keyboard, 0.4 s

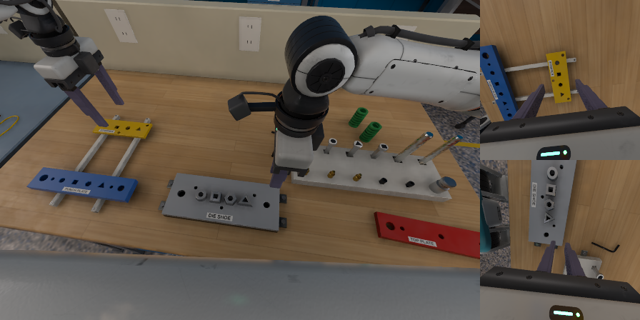R 80 361 199, -1 100 0, 14 0 99, 24. L -371 359 409, 0 100 0, 14 0 99, 80. Camera 447, 0 83 56, 100 0 0

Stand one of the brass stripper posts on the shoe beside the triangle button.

R> d74 r5 w35
